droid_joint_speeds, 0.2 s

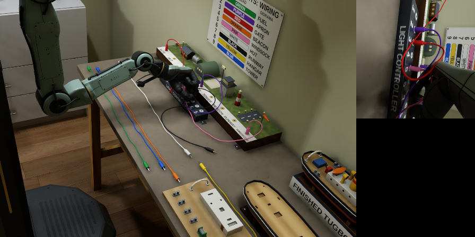R joints -5 -5 115 -23 -51 -41, 615 -55 51, 43 -69 -58, 85 52 2, 0, tips 21 44 128, 24 67 132, 8 54 76, -14 51 67. Torso joints 614. Base. Camera -91 -1141 916, 41 69 -60, 89 -44 10

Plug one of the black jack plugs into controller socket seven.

[0.04, 0.01, -0.03, 0.02, 0.00, 0.03, 1.00, 0.000, 0.000, 0.000, 0.000, 0.000, 0.000, 0.000, 0.000, 0.000, 0.000, 0.000, 0.000, 0.000, 0.000, 0.000, 0.00]
